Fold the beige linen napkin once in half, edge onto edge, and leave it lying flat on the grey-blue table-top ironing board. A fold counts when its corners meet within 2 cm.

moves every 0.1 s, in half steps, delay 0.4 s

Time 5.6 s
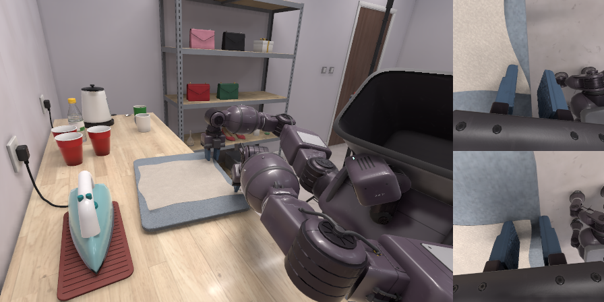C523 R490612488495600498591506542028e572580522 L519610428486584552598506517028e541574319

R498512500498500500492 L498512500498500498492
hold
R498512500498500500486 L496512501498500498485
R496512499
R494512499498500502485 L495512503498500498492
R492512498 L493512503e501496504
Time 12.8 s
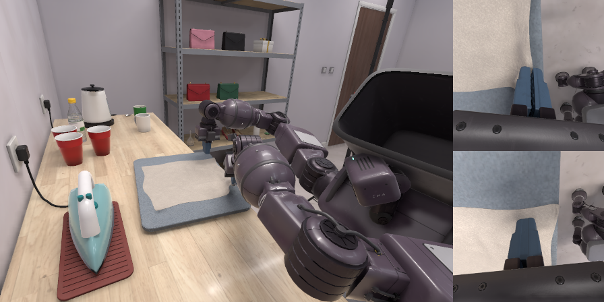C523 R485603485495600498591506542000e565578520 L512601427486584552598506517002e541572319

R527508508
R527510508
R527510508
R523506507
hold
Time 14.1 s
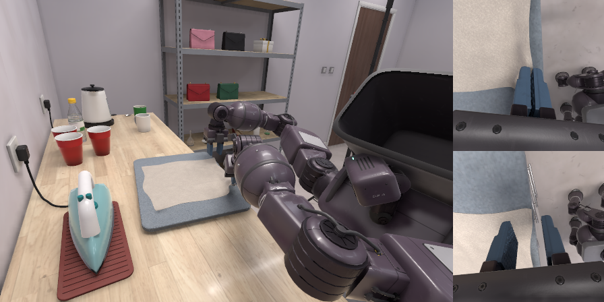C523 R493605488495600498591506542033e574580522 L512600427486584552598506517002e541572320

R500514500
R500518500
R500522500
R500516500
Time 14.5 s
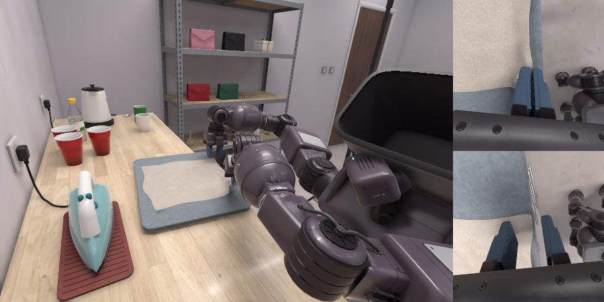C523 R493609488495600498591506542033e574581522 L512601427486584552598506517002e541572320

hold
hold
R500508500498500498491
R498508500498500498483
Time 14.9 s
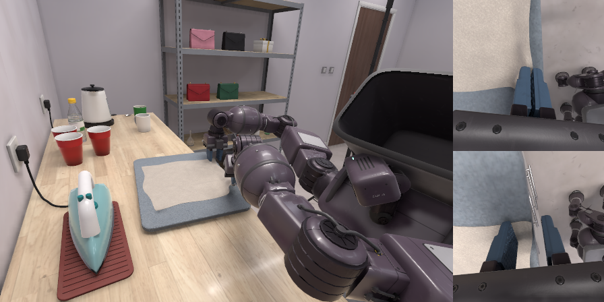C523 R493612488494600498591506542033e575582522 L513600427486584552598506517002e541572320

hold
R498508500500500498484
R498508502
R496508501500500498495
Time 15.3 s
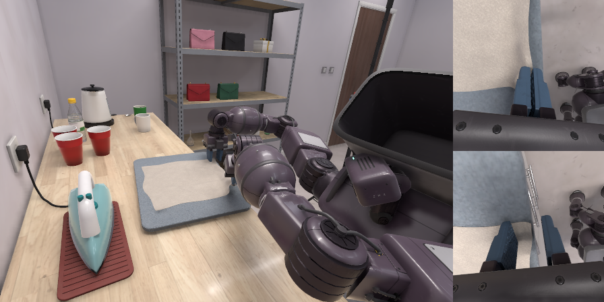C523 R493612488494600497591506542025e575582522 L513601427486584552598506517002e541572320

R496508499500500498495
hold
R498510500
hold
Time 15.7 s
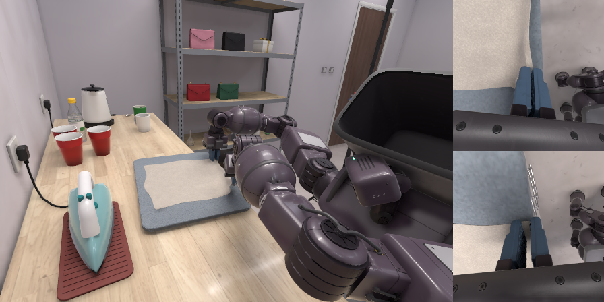C523 R493612488494600498591506542004e574582522 L513600427486584552598506517002e541572320

R498510500500500498490
hold
hold
R498510500
R495496497
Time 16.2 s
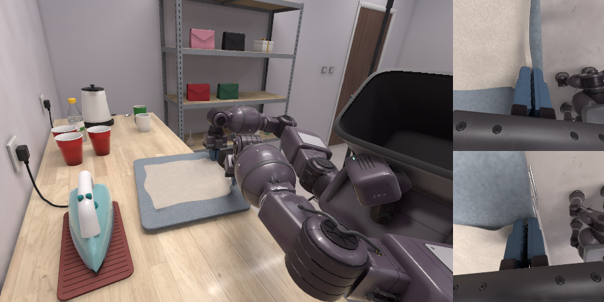C523 R492612488495600498591506542003e574582522 L513600427486584552598506517002e541572320

R489478495
R477458491e475482494
R470446487e461474489
R478462489e473486494
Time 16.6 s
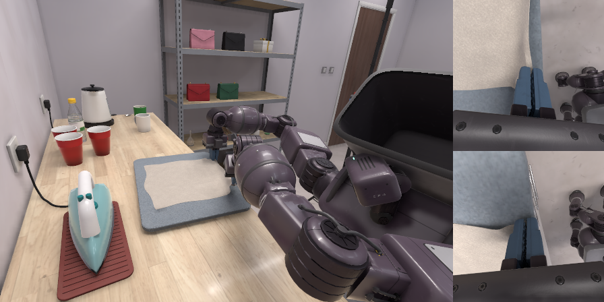C523 R492611487495600498591505542002e573582522 L513601427486584552598506517002e541572320

Re488496497
hold
hold
hold
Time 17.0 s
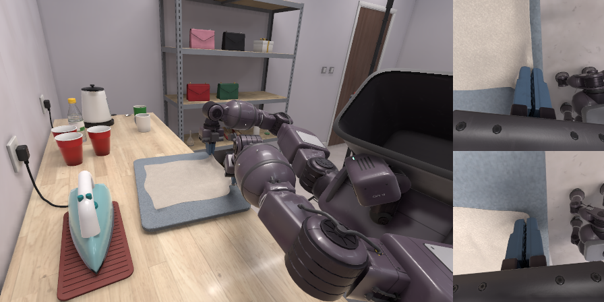C523 R487603485496600498591505542002e567578520 L512600427486584552598506517002e541572320

R481478494 L481478492
R464454486 L463454483500498498500
R448440478502500500500 L446436476504492499500
R444438477506500501500 L440434476506486499500
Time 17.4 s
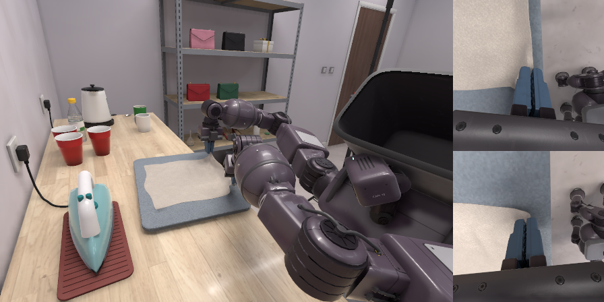C523 R487602485496600498591505542002e567578520 L512601427486584552598506517002e541572320

R438438474508500502500 L434434473510480502500
R435442471510500502500 L431442470512474503500
R433458471510500500500 L427458467516470503500
R435474471512500501500 L427474469516468503500
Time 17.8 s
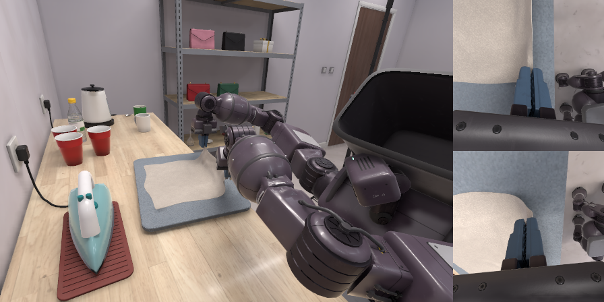C523 R477590481495600500591504542002e555575516 L501587422483583554597504524002e542569319

R435490471512500503500 L427492467516466503500
R433504471512500503500 L427504467515466505500
R430524472510500502500 L427524467513468505500
R430542472510500502500 L427540467511470505500
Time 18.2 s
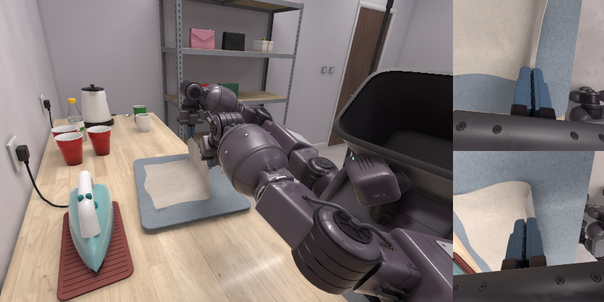C523 R465582476495600506591502542002e538572508 L488580416472577557591503541002e543566317

R438552476508500502500 L433552471509478504500
R448552476506500501500 L443552473505486503500
R457546480 L455550480503492503500
R464540486 L465542484
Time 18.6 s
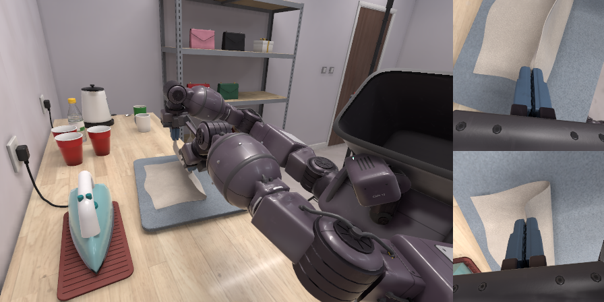C523 R451586469493599513591500542002e526573500 L473584409456571556579501561002e542570314

R479524491 L479526491500498500500
hold
hold
hold
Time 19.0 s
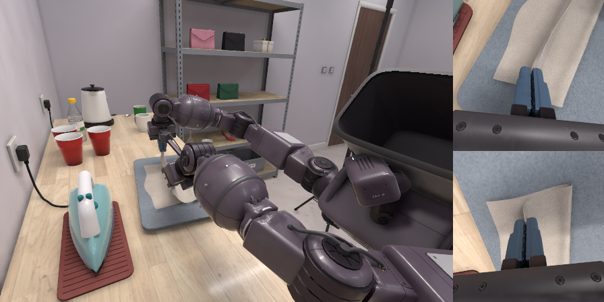C523 R441596465493599515591500542002e520575495 L463594405451568555575500566002e541577314

R498502500
hold
hold
hold
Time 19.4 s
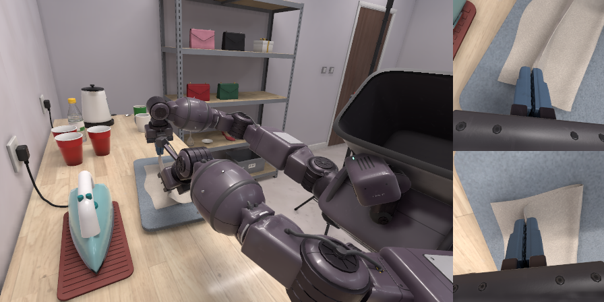C523 R440597465493599515591500542002e519575494 L462595404451568554574500567002e540577314

hold
hold
R491510496 L491512494
R482522490 L480522489
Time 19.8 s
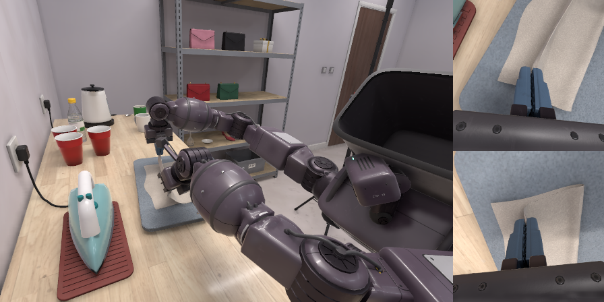C523 R440597465493599515591500542002e519575494 L462595404451568554574500567002e540577314

R476530487502500500500 L474528486
R478526489 L478526489
R483520492 L484520490
R485520493 L485520493
R485522493 L485522493e500504502
R487520493 L487520495e502496502
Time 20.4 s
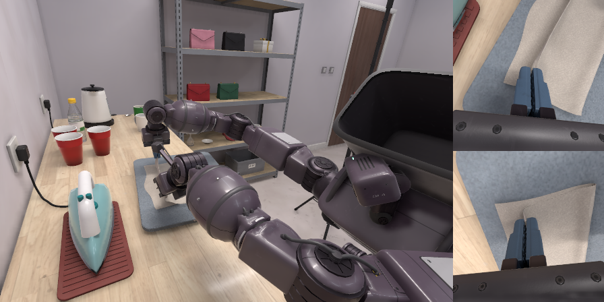C523 R436602462493598516591500542002e516576491 L458600402451568554575500567002e540581315

R489518495 L489516495e502498502
R490516498 L491516496e499502504
R494512499 L495514497e500502500
Le500498500
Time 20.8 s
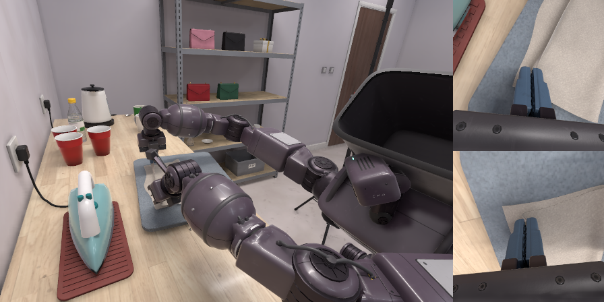C523 R433606461493598516591500542002e514577490 L455604401451568554574500567002e540582315

hold
hold
hold
R500500500500500500534 L500502500500500500534
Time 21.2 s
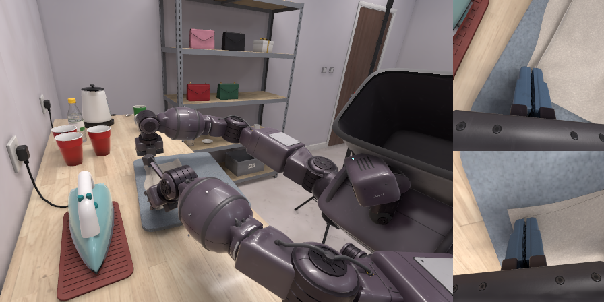C523 R432609460493598516591500542002e514577489 L454606400451568554574500567002e539582316

R500500500
hold
hold
hold
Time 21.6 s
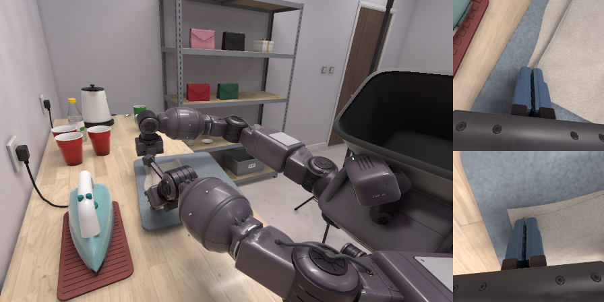C523 R432608460493598516591500542002e514577489 L454606400451568554574500567002e539582316

hold
L500498500
hold
hold
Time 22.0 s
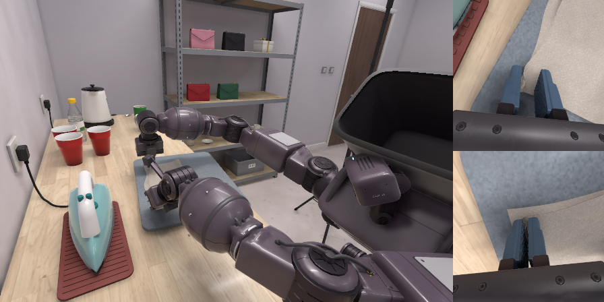C523 R432608460493598516591500542020e514577489 L454606400451568554574500567034e539582316

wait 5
R500502500
hold
hold
hold
hold
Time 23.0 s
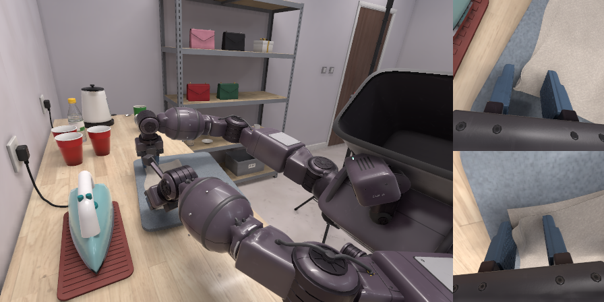C523 R432608460493598516591500542036e514577489 L454606400451568554574500567036e540582316

R500502498
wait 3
R500500500498500500500
hold
hold
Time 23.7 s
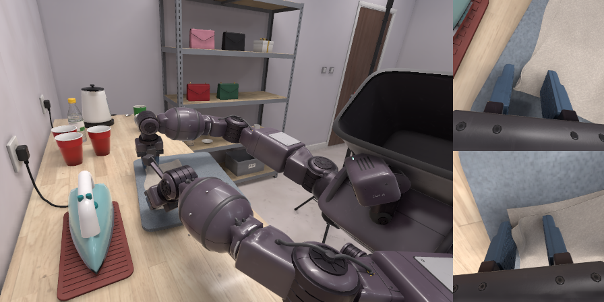C523 R432609460493598516591500542036e514577489 L454606400451568554574500567036e540582316

hold
R498502500
hold
R500502498
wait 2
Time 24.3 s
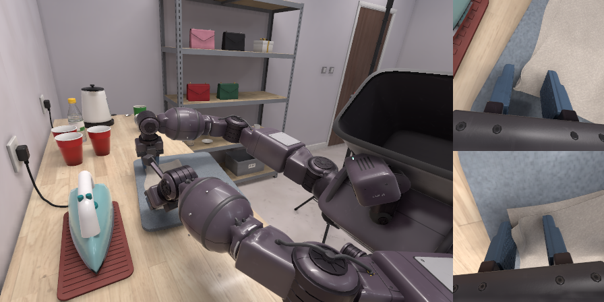C523 R432609460493599515591500542036e514577489 L454606400451568554574500567036e540582316

hold
hold
R498500498
hold
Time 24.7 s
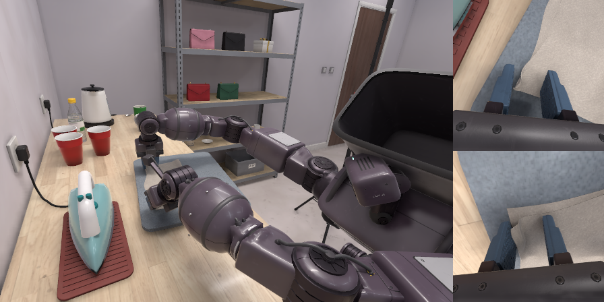C523 R432609460493599515591500542036e514577489 L454606400451568554574500567036e540582316

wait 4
R500502498500498498500
hold
hold
R500490500e500498500 L500490500502500500500
R500474502e498498498 L502476500503500503500
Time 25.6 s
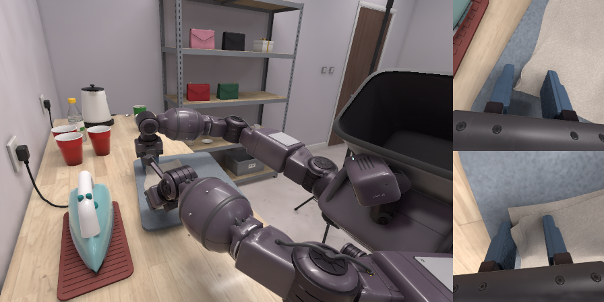C523 R432609460493599515591500542036e513577488 L454606400451568554574500567036e540582316

R503452505e499496496 L509456496507500506500
R506434510e497494493 L518442492508500508500
R511418515e499492496 L533432483510500508500
R518410522e501492496 L552432479510500510500
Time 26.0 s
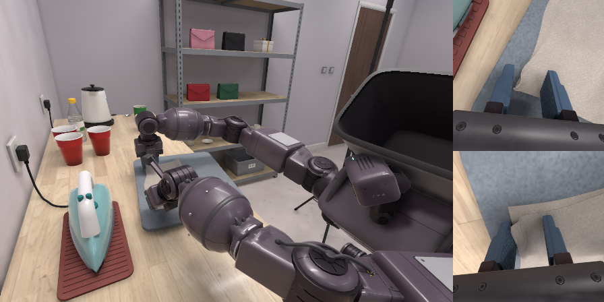C523 R432606460493599515590499543036e513577488 L454603400450567555575500567036e540581315

R522410531e502492498 L568440470512500509500
R525416536e504492501 L580450465510500508500
R527426537 L580462465508500508500
R527434537 L574472470507500506500
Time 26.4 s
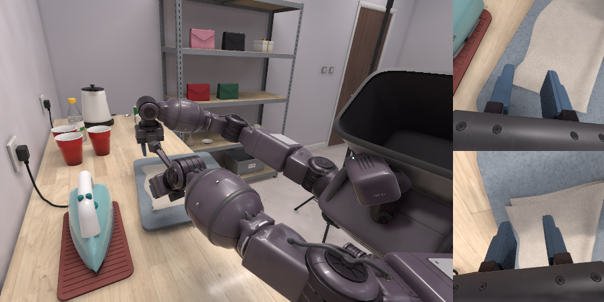C523 R434591463493599515590500543036e513576487 L461591397446560559574500567036e542574305

R521454527500502500500e519488517 L554480479505502503500e525480452
R508488510e551394491 L525498489e498520471
Re560380468 L494520492500500498500e487530487
hold
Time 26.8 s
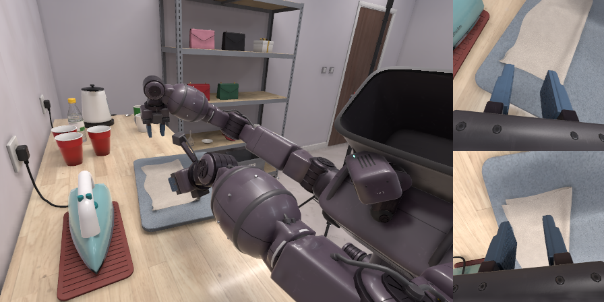C523 R439575470493599515590500543036e516570489 L476582390443553563574501567036e550565289

hold
hold
R545412610491524512500
hold
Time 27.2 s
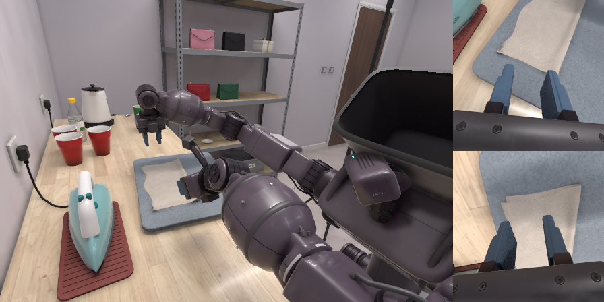C523 R433588460498598519587492549036e511572483 L478584388443552564574499567036e550568285

hold
hold
hold
hold
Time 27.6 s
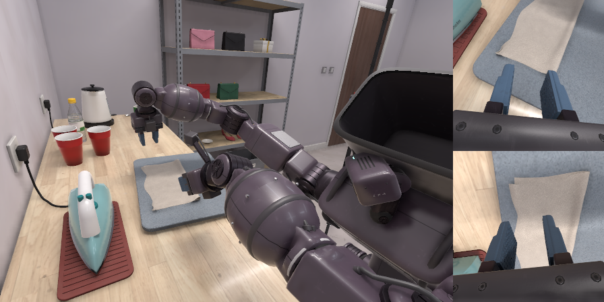C523 R434581456495598520585494553036e513562480 L479583389443552564575500567036e550568285

hold
hold
hold
L498504500
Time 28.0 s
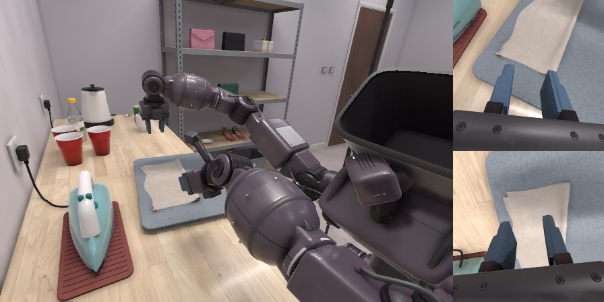C523 R439573470493598516590500543036e523553484 L479582389443552564575500567036e550567285

hold
hold
R500498500
R500500500
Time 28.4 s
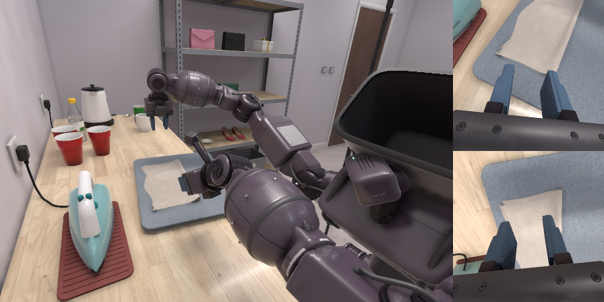C523 R440573472493599516591500542036e524553485 L479582389443552564575500567036e550567285

hold
hold
hold
hold
